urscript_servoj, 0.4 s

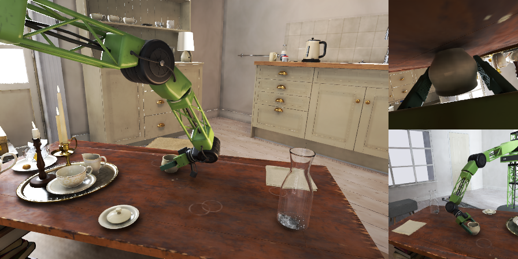R joints -2 100 45 64 72 37, 987 240 457, -20 84 -50, -97 -22 0, 88. Torso joints 707. Base. Camera 298 -600 944, 68 67 -28, 70 -71 2
servoj([-0.0372, 1.7375, 0.7923, 1.1122, 1.2517, 0.6393])
rq_move(40)
set_torso([0.707])
set_base([0.000, 0.000, 0.0000])

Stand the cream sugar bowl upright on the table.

servoj([-0.0366, 1.7471, 0.7797, 1.1124, 1.2536, 0.6413])
rq_move(63)
